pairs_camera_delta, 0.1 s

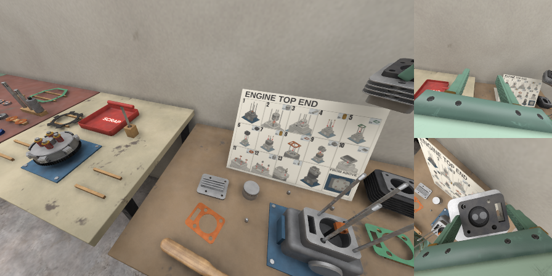R 445 -152 322, -7 48 87, 82 -46 32, 100. L -238 -216 182, 40 -39 83, 91 27 -31, 60. Base. Head 0 41. Camera 495, 0 -75 -66

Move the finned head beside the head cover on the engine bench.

R: position x=-64 y=-29 z=+6 rotation rx=+1.0 ry=-7.6 rz=-2.0 grip=-15 | L: position x=-1 y=+0 z=-1 rotation rx=+0.1 ry=+0.1 rz=+0.0 | base forward=+0 left=+0 turn_left=+0.0
